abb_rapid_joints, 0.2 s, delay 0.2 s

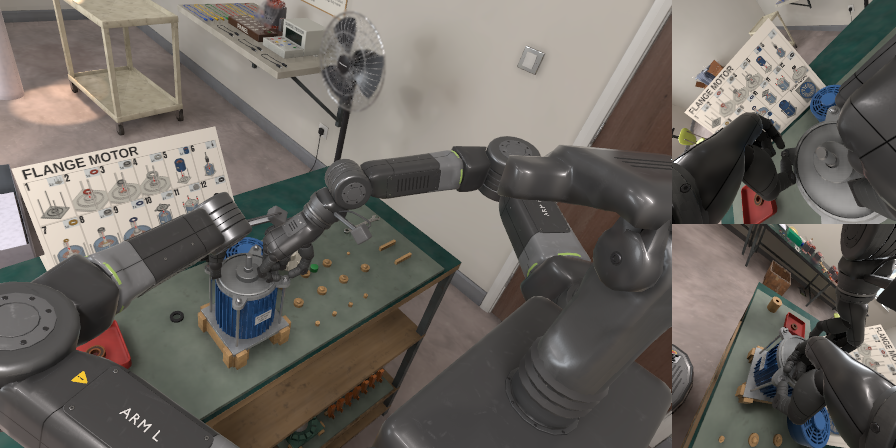R joints 102 39 -103 106 105 -45 -13, 435 -48 1045, 0 0 -100, 27 96 0, 5, tips 17 32 106, 18 61 108, 6 43 74, -10 40 65, -21 39 59. L joints 104 27 -106 99 65 -62 70, 533 53 1044, 0 0 -100, -98 18 0, 6, tips 18 -32 106, 18 -62 108, 6 -43 74, -10 -40 65, -22 -39 59. Torso joints 352. Base. Camera -4 337 1664, 52 -59 -62, -64 -75 17
T_ROB_R: MoveAbsJ [101.9,39.2,-103.3,105.6,104.7,-45.5,-13.2], vmax, fine, tool0;
T_ROB_R: g_MoveTo 5.2;
T_ROB_R: Set_thumb [17.4,32.3,106.0];
T_ROB_R: Set_index [17.9,61.5,107.6];
T_ROB_R: Set_middle [6.1,43.4,73.8];
T_ROB_R: Set_ring [-10.1,39.7,65.1];
T_ROB_R: Set_little [-21.1,39.2,59.2];
T_ROB_L: MoveAbsJ [103.8,27.4,-106.3,98.8,65.2,-61.8,70.5], vmax, fine, tool0;
T_ROB_L: g_MoveTo 5.6;
T_ROB_L: Set_thumb [17.9,-31.8,106.2];
T_ROB_L: Set_index [18.1,-61.8,107.8];
T_ROB_L: Set_middle [6.3,-43.1,73.5];
T_ROB_L: Set_ring [-10.0,-40.2,65.4];
T_ROB_L: Set_little [-21.7,-39.4,59.0];
Set_torso [351.9];
Set_base [0.0,0.0,0.0];

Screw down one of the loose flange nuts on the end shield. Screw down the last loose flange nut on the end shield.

T_ROB_R: MoveAbsJ [88.3,28.8,-85.1,84.1,121.6,-79.0,-68.8], vmax, fine, tool0;
T_ROB_R: g_MoveTo 5.4;
T_ROB_R: Set_index [17.6,61.3,107.5];
T_ROB_R: Set_middle [6.0,43.7,74.0];
T_ROB_R: Set_ring [-10.2,40.5,66.3];
T_ROB_R: Set_little [-21.3,39.3,58.6];
T_ROB_L: MoveAbsJ [104.0,13.8,-106.2,89.7,68.8,-90.6,112.7], vmax, fine, tool0;
T_ROB_L: g_MoveTo 5.7;
T_ROB_L: Set_thumb [17.9,-31.9,106.2];
T_ROB_L: Set_index [18.9,-61.9,107.7];
T_ROB_L: Set_middle [6.3,-43.2,73.7];
T_ROB_L: Set_ring [-10.1,-40.1,65.6];
T_ROB_L: Set_little [-21.6,-39.4,58.9];
Set_torso [350.6];
Set_base [0.0,-0.1,0.0];
